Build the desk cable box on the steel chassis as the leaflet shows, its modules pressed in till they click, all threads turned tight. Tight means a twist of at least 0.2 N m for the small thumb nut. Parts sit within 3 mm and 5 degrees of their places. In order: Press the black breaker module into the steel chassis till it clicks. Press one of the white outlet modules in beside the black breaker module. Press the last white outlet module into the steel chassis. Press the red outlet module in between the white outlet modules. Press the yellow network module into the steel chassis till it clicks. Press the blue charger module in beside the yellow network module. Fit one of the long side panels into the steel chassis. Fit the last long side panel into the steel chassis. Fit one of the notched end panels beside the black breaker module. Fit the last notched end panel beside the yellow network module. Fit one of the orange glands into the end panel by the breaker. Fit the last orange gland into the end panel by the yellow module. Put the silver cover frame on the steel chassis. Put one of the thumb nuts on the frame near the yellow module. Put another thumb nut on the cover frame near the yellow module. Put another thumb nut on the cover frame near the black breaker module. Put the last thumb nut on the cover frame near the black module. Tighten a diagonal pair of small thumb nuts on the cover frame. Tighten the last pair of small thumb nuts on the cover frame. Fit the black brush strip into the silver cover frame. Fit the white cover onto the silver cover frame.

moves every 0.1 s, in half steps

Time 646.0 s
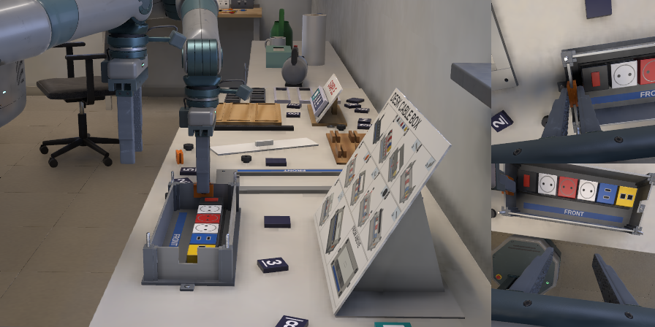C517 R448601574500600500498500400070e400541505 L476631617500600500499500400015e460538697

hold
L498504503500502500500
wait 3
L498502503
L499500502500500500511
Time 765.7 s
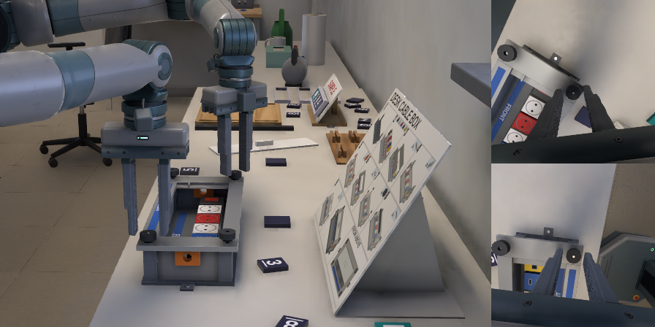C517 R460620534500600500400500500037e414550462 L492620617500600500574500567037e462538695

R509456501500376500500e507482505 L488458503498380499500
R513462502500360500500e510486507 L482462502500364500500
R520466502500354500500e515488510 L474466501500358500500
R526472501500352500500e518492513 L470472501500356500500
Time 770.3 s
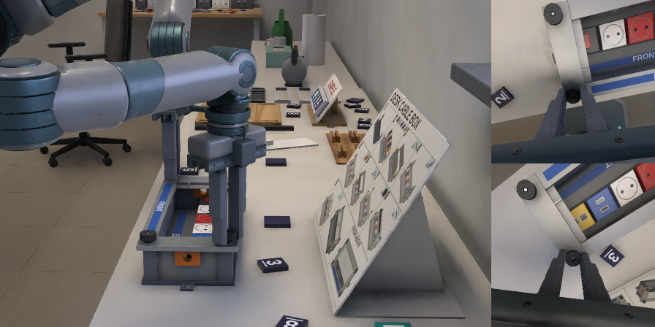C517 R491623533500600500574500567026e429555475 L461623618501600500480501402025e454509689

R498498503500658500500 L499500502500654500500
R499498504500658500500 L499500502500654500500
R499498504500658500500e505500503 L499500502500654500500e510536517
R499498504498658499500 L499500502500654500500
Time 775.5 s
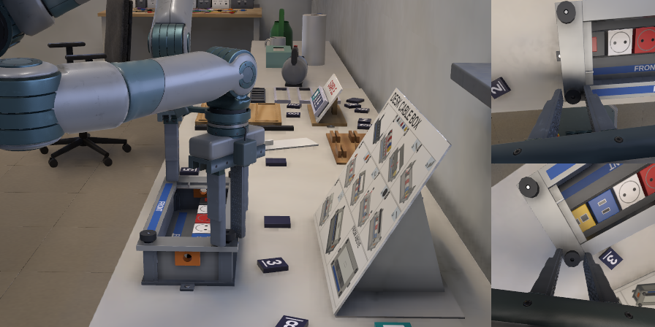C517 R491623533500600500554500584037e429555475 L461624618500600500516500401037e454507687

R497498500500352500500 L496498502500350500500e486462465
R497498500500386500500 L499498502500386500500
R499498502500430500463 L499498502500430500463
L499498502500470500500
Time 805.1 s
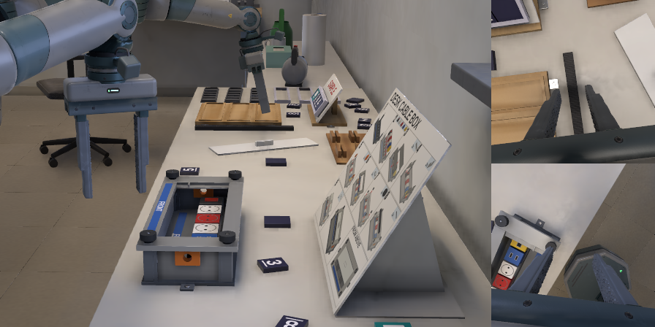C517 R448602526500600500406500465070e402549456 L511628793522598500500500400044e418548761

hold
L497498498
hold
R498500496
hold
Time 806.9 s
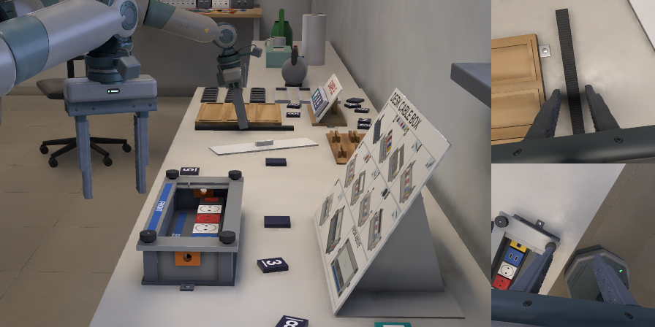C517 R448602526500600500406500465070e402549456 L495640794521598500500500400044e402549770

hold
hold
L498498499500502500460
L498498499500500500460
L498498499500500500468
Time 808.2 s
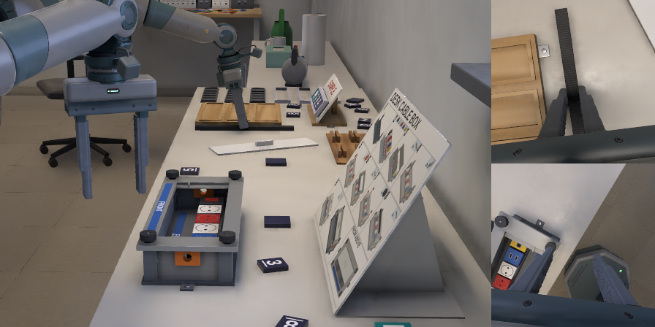C517 R448602526500600500406500465070e402549456 L496640793521598500500500400021e402550770

hold
hold
L498474499
L497448493500502500500
L494418464501512498500
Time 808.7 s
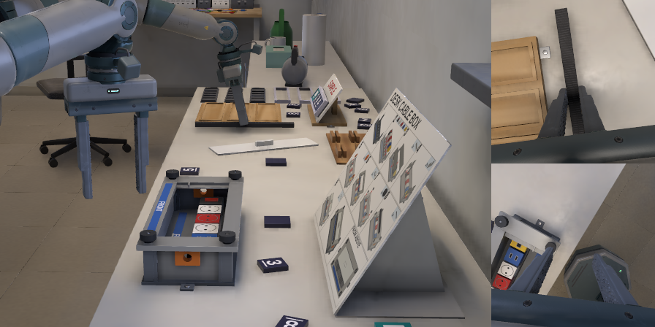C517 R448602526500600500406500465070e402549456 L496636793521598500499500400021e402549770

L489402426500522500500
L483416382500530500500
L479440350500534500500e470480511
L476466331499536502500e478484507
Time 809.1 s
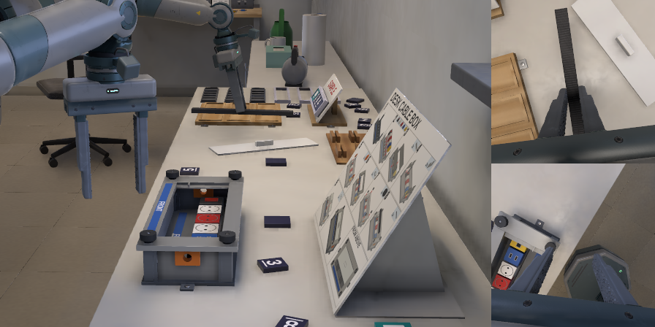C517 R448602525500600500406500465070e402549456 L493624775522598497484501401021e395545773

L476476321499536502500e492484501
L473482318499536502500e505484496
L472482315497536500500
L472484315497536500500
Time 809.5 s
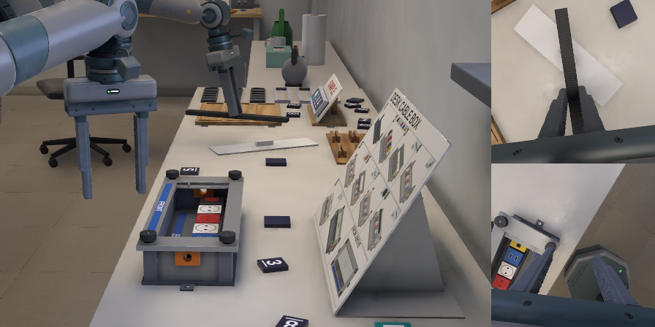C517 R448602525500600500406500465070e402549456 L490621747521598493465501406021e394542773

L472482315497538500500
L472484315499538502500e551474477
L472484315499538502500e564470469
L472484315499536502500e575464460
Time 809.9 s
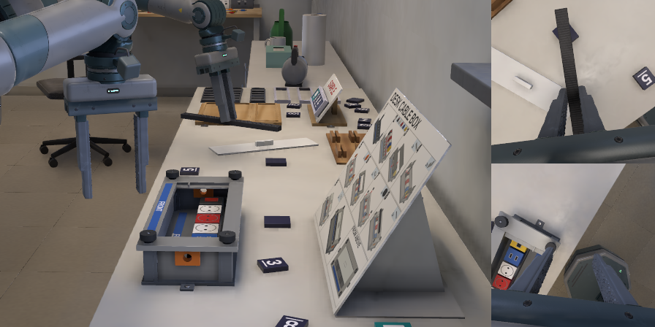C517 R448602525500600500406500465070e402549456 L486618718519598490447501415021e400539770

L472484315499536502500e583464453
L474484317497536500500e590462443
L473484318497538500500e596464434
L471484317499538502500e599460426
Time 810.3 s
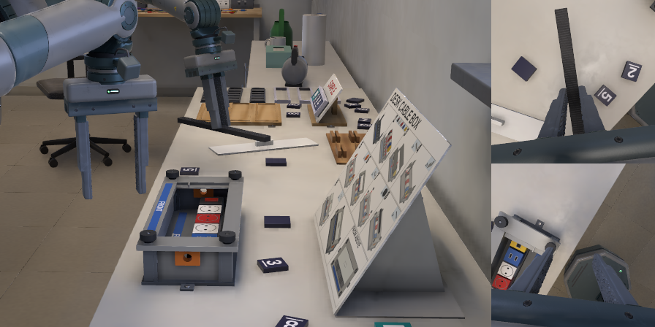C517 R448602525500600500406500465070e402549456 L482616690516598486431501427021e413533762

L471484317499536502500e605462415
L473484318499536502500e607462402
L471484320497536500500e603468397
L471484320497536500500e601470386
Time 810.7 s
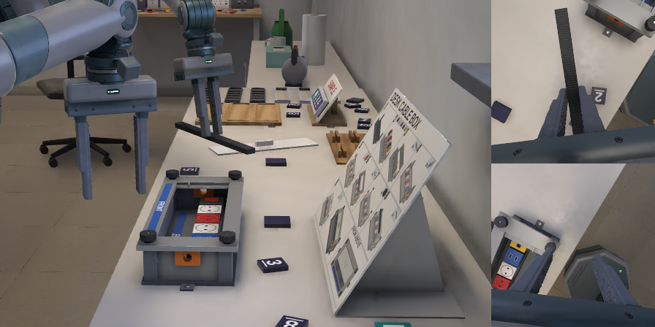C517 R448602525500600500406500465070e402549456 L478613661513598483418501442021e430527748

L471482320497536500500e598472376
L471482320497536500500e594474365
L474482319497536500500e588478356
L473482321498536499500
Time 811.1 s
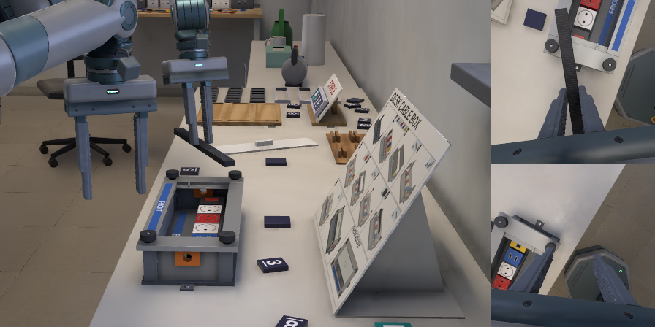C517 R448602525500600500406500465070e402549456 L474611632508598481409500459021e445522727

L472484323498536499500
L472482323498536499500
L472484323497536500500e554498342
L472482323498536499500
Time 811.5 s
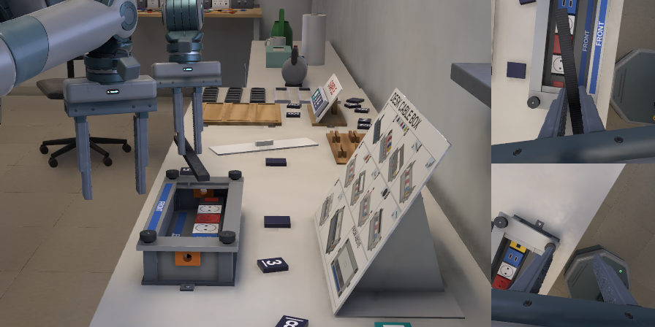C517 R448602525500600500406500465070e402549456 L471609608505598480403500476021e455520702

L472488325498536499500
L473510338498536499500
L478536362497532500500
L483556407497524500500
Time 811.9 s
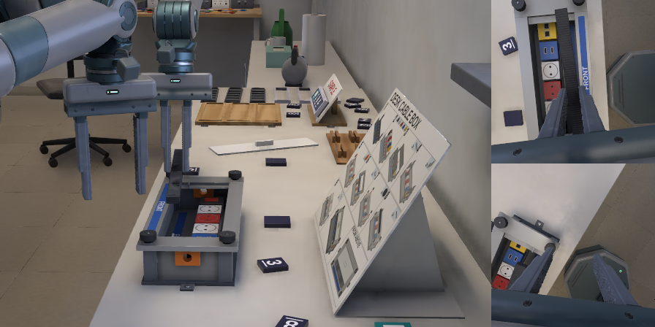C517 R448602525500600500406500465070e402549456 L466611579500598479400499497021e461522677

L490562451498516499500
L496548485
L497532498
hold
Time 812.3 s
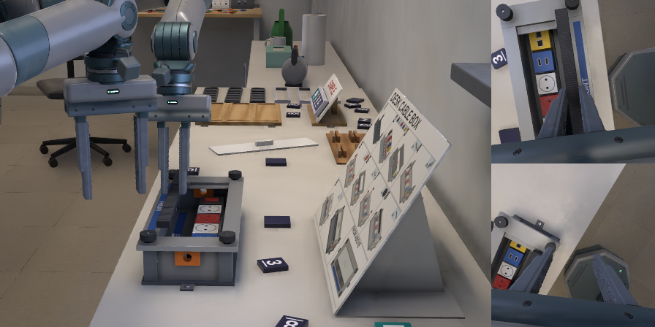C517 R448602525500600500406500465070e402549456 L466618575499598479400500502021e462529671

hold
hold
hold
R499498502
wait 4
L498498506
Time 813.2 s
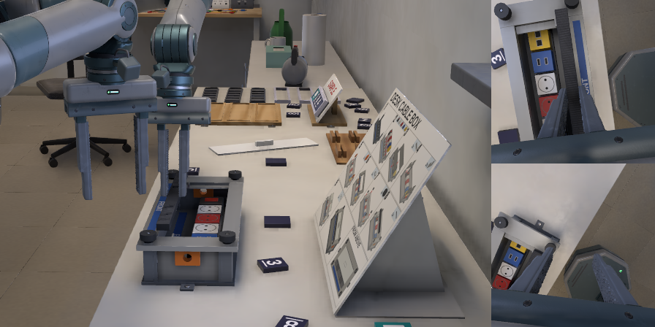C517 R448602525500600500406500465070e402549456 L466619575500598479400500502021e463529671

hold
hold
hold
hold
L498504503
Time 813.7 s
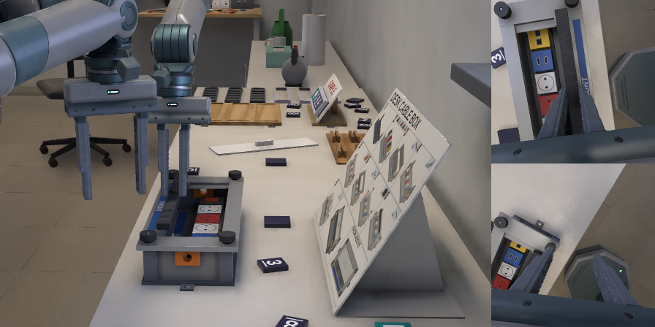C517 R448602525500600500406500465070e402549456 L466619575500598479400500502021e463529671

L499510504
L499518504e502510497
L499520504e502510497
L498520503
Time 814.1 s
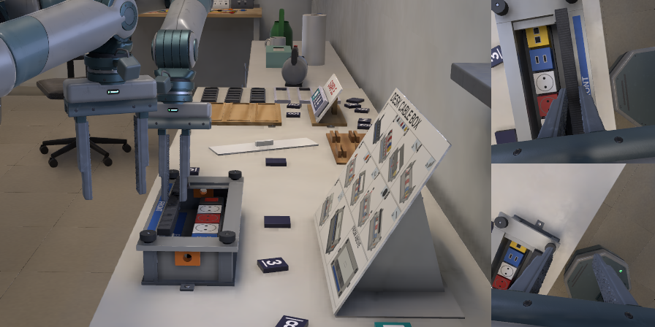C517 R448602525500600500406500465070e402549456 L466622576499598479400500502021e463530671

L498516503
hold
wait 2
L499500502
L499500502500498500514
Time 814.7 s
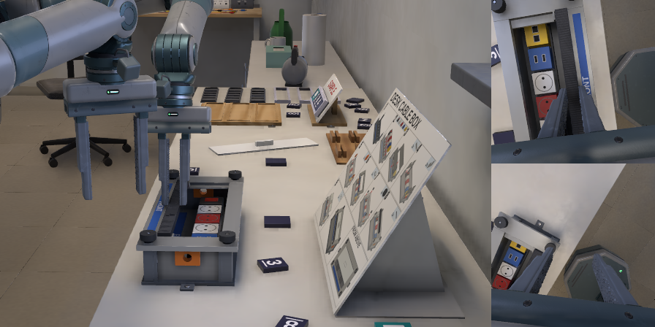C517 R448602525500600500406500465070e402549456 L466623576500598479400500502021e463531671

hold
hold
L497498500500500500500
hold
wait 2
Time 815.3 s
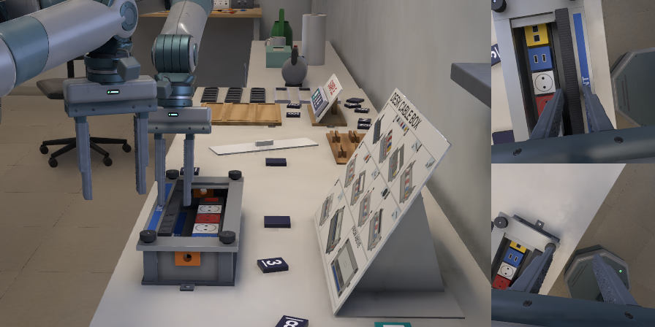C517 R448602525500600500406500465070e402549456 L466624575499598479400500501035e463531671

L498478503
L500456507500498500500
L510430537499484502500
L523420571498470503500
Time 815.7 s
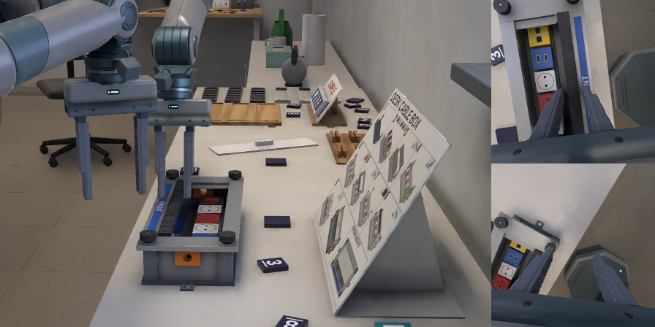C517 R448602525500600500406500465070e402549456 L466619577500598479400500500035e462528673

L537440613498456503500
L547470644498450506500e476474633
L551496662500448507500
L554508669500446507500
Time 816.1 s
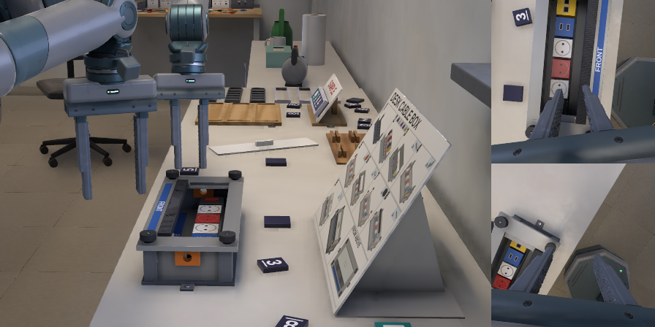C517 R448602525500600500406500465070e402549456 L472612593502597478402497478035e459523692

L553514670500446507500
L554516672501446506500e456510631
L556516673503446507500
L556514673503446507500
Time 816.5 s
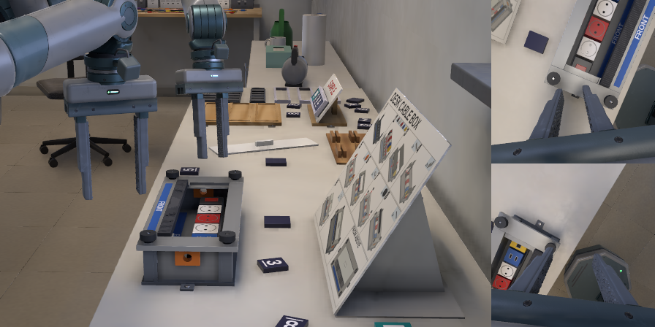C517 R448602525500600500406500465070e402549456 L482614623506598479415493448035e452524715

L553514673504446508500
L553516673503446507500e446516596
L553516673504448508500
L555516674504448508500
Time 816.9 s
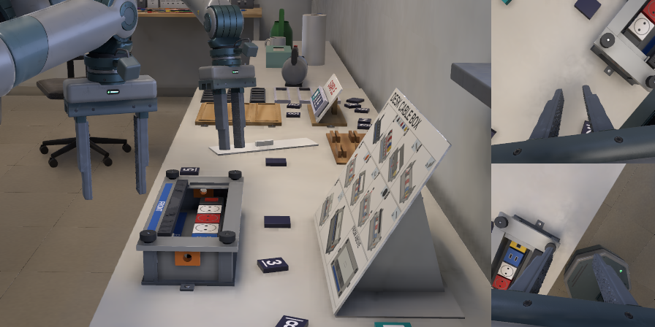C517 R448602525500600500406500465070e402549456 L491617650507598482435491425035e443527732

L555516674504448508500
L553516673504446508500
L553516673505446506500e462520549
L553514673507446507500e467514540
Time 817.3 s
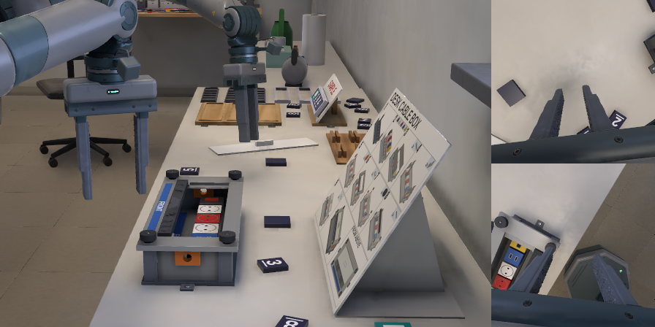C517 R448602525500600500406500465070e402549456 L501620677507599485459489409035e435531743

L553514673507446507500e477514528
L553514673507446507500e485518521
L553516673507448507500e493522513
L553516673507448507500e502524504
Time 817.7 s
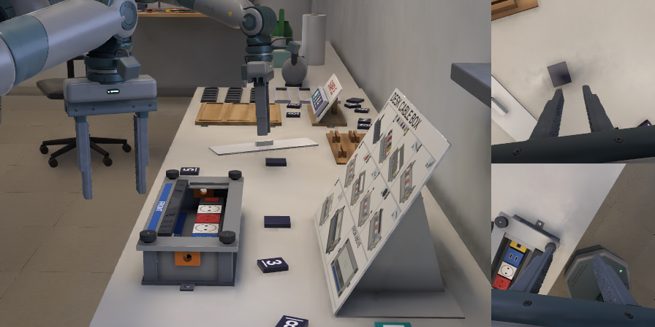C517 R448602525500600500406500465070e402549456 L509622705506599490488491401035e431533748

L552516672509448509500
L552514672509448509500
L549514665510450507500
L546512656510452507500
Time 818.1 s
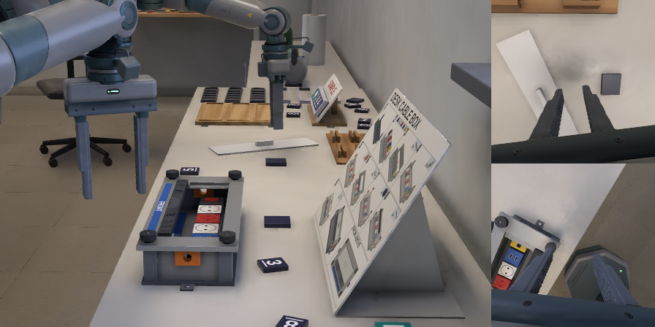C517 R448602525500600500406500465070e402549456 L518625732502600495517495402035e434538747

L538510626508460506500
L529506594507470505500
L518504557506482502500
L510502534504490501500
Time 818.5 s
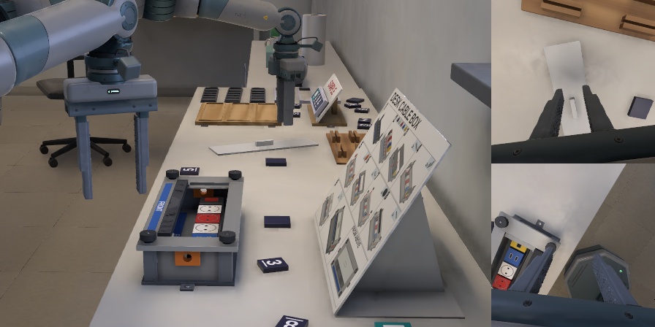C517 R449602525500600500406500465070e402549456 L523627750500600498535498406035e440544741

hold
L501498506
hold
hold
hold
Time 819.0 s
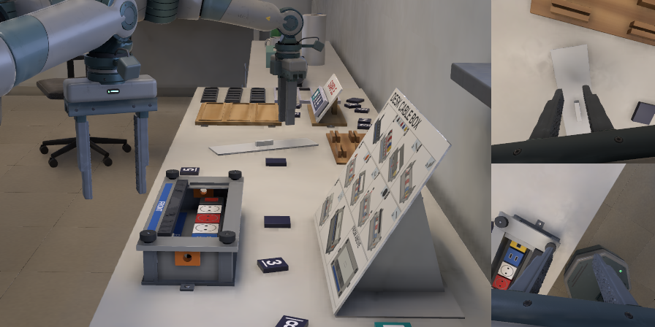C517 R448602525500600500406500465070e402549456 L524627752500600499537500407035e441544740

hold
hold
L498498496
hold
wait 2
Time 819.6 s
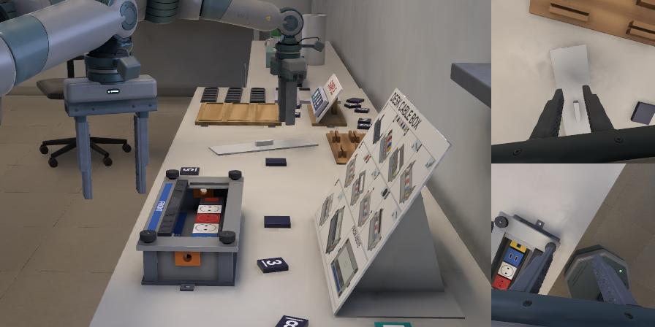C517 R448602525500600500406500465070e402549456 L524627751500600499537500407035e441544740

hold
L473508490
L448518480
L420530470
L412538464501500498500
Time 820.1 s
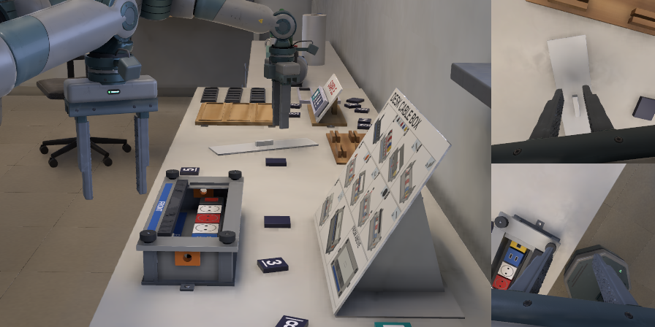C517 R449602525500600500406500465070e402549456 L520629749500600500537500407035e435542746

L426546469e448512552
L452550478e472524529
L477546488e493528510
L490538497e503520500
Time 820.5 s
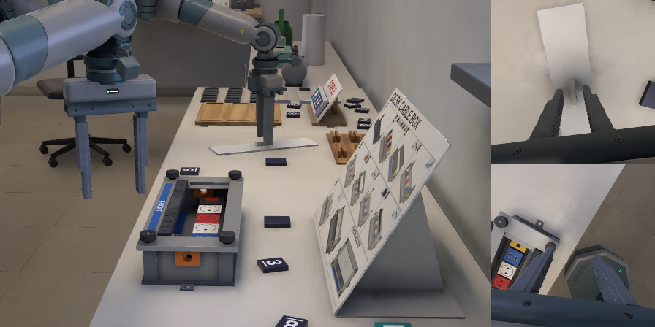C517 R448602525500600500406500465070e402549456 L509637745500600501537501407035e428544753

L496524499
hold
hold
hold
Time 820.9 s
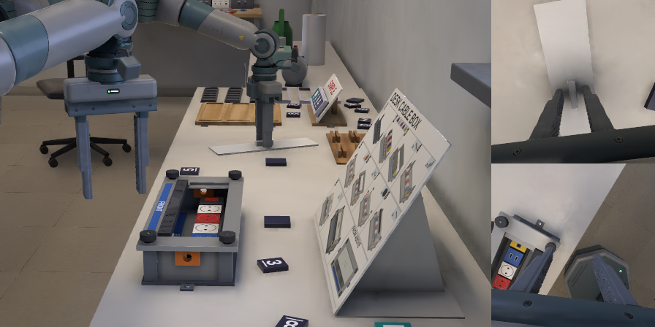C517 R448602525500600500406500465070e402549456 L509640745500600500537500407035e428546753

L498498499500500500466
hold
hold
hold
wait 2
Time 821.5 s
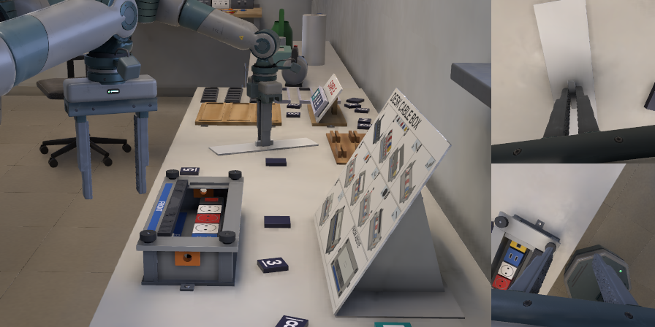C517 R448602525500600500406500465070e402549456 L509640745500600500537500407011e428546753

L498474499
L497448493500502500500
L492416467500516500500
L486400431500532500500
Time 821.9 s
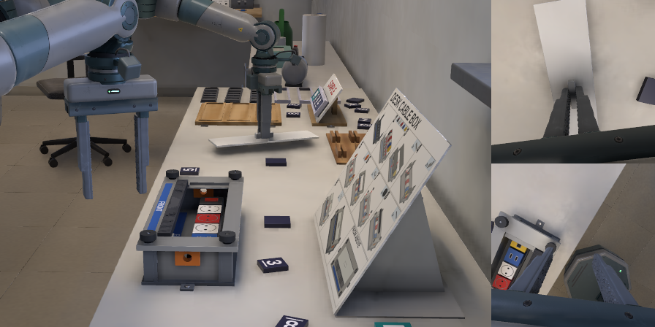C517 R448602525500600500406500465070e402549456 L509633743500600500533500406011e427543754

L479412389500546500500
L475438357500552500500e513460482
L471462337499554502500e525468471
L468474327499554502500e534472463
